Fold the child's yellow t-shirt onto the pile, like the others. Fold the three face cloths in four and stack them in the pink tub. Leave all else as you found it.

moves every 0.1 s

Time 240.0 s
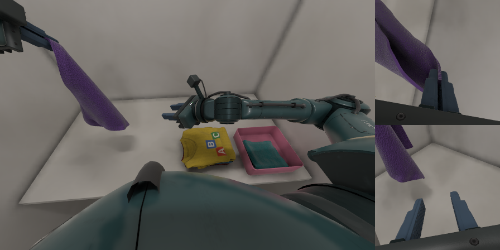C551 R481579329423547544549500587040e598560309 L418529335501571571490430570003e387485228 E486550

hold
hold
hold
hold
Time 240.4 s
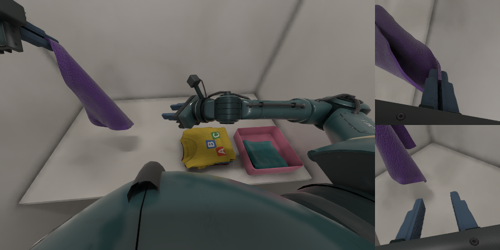C551 R481579329423547544549500587040e598560309 L418529335501571571490430570003e387485228 E486550

hold
hold
hold
hold
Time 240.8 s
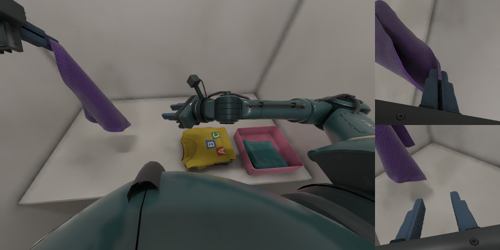C551 R481579329423547544549500587040e598560309 L418529335501571571490430570003e387485228 E486550

hold
hold
hold
hold
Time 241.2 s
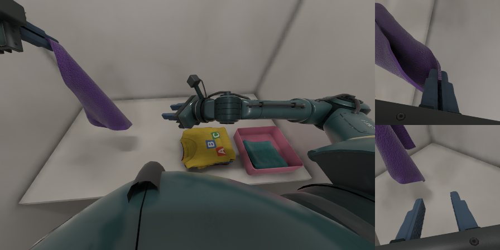C551 R481579329423547544549500587040e598560309 L418529335501571571490430570003e387485228 E486550

hold
hold
hold
hold
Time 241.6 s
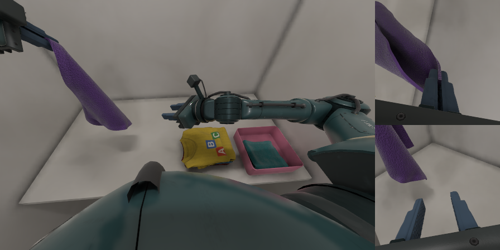C551 R481579329423547544549500587040e598560309 L418529335501571571490430570003e387485228 E486550

hold
hold
hold
hold
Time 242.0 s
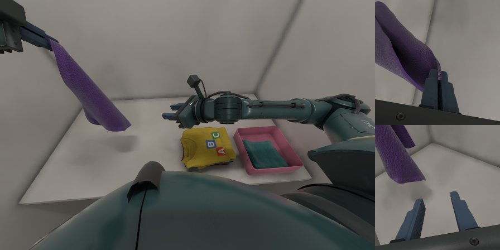C551 R481579329423547544549500587040e598560309 L418529335501571571490430570003e387485228 E486550

hold
hold
hold
hold
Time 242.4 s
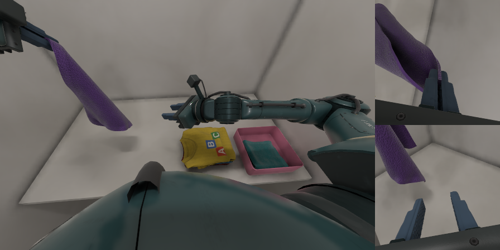C551 R481579329423547544549500587040e598560309 L418529335501571571490430570003e387485228 E486550

hold
hold
hold
hold
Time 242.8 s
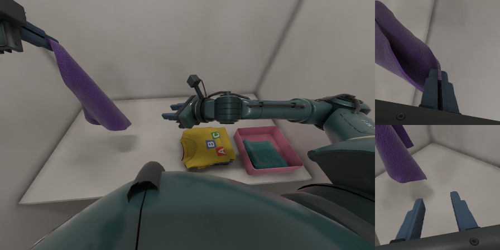C551 R481579329423547544549500587040e598560309 L418529335501571571490430570003e387485228 E486550

hold
hold
hold
hold
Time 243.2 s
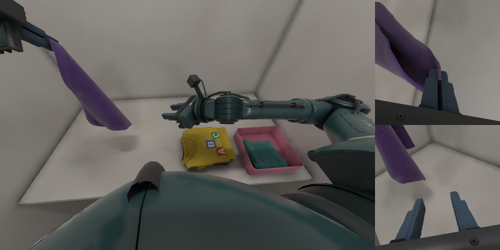C551 R481579329423547544549500587040e598560309 L418529335501571571490430570003e387485228 E486550

hold
hold
hold
hold
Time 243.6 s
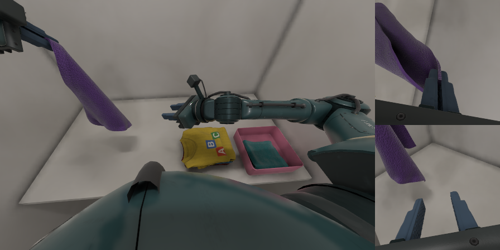C551 R481579329423547544549500587040e598560309 L418529335501571571490430570003e387485228 E486550

hold
hold
hold
hold
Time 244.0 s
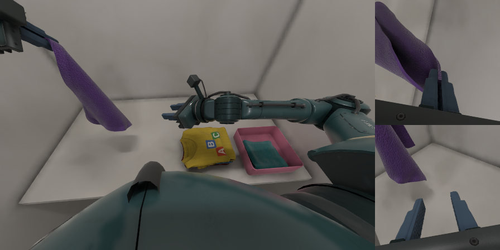C551 R481579329423547544549500587040e598560309 L418529335501571571490430570003e387485228 E486550

hold
hold
hold
hold
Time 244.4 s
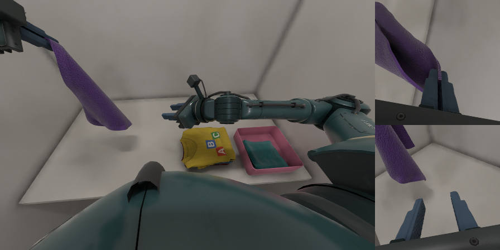C551 R481579329423547544549500587040e598560309 L418529335501571571490430570003e387485228 E486550

hold
hold
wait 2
L500500501500500501500e496504503
L499501500497501506500e497504508
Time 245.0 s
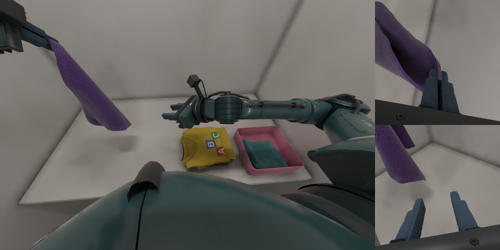C551 R481579329423547544549500587040e598560309 L418529336501571571490430570003e386485228 E486550

L498501500494502511500e502500512
R500500500 L499501500492503513500e505498515
L499501500491503514500e506498517
L498501500491502514500e506498517
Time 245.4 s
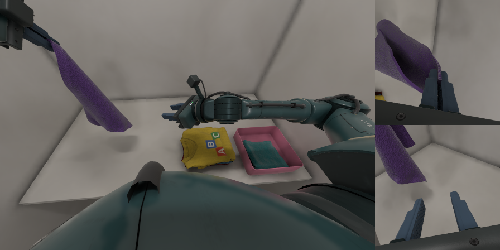C551 R481579329423547544549500587040e598560309 L417530335490577563505437578003e387485234 E486550

L498501501492502514500e507498518
L499501501492503514500e507498518
L500500501492503514500e508499518
L499500501492502514500e509499518
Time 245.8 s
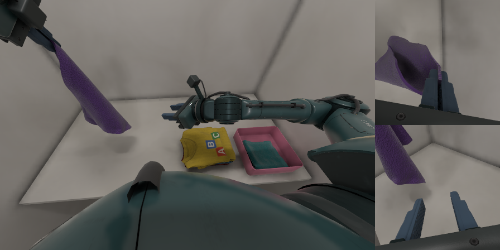C551 R481580329423547544549500587040e598560309 L416530336476581554520450584003e390485242 E486550

L499500501491502514500e509500519
L500500502491503514500e510500519
L500500502492503514500
L500500502492502514500
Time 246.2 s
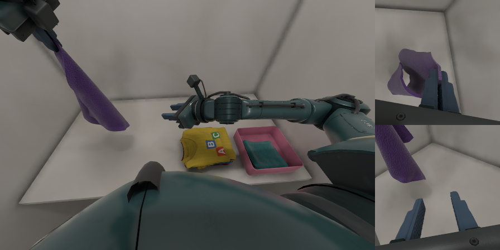C551 R481579329423547544549500587040e598560309 L416530336461581545532466589003e395484250 E486550

L500500502492502514500
L500500503492502514500
L500499503491502514500
L501499503491503514500
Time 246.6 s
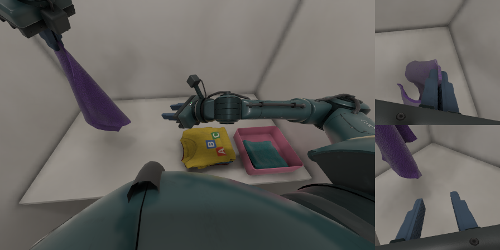C551 R481579329423547544549500587040e598560309 L416530338446576536539485591003e403481256 E486550

L501499503492503514500
L501499504492502514500
L501499504492502514500
L502499505491503514500
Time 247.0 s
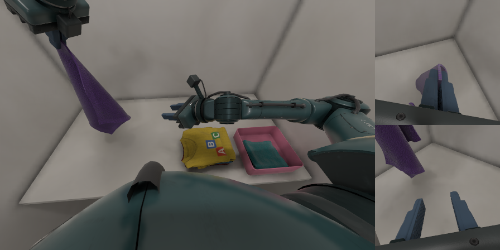C551 R481579329423547544549500587040e598560309 L417530339433568530544504590003e411480262 E486550

L502498504492502513500
L502499503495501508500
hold
hold
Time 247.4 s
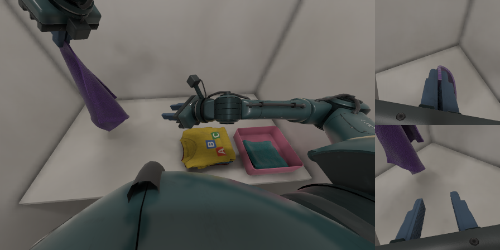C551 R481579329423547544549500587040e598560309 L417529341426561526545516588003e417480265 E486550

hold
hold
hold
hold
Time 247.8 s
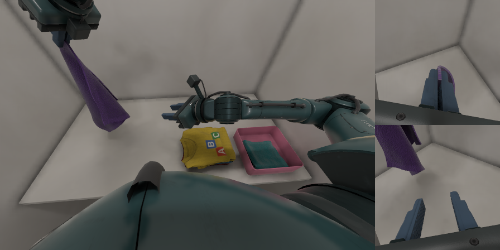C551 R481579329423547544549500587040e598560309 L417529341426562526545516588003e416480265 E486550

hold
hold
hold
hold
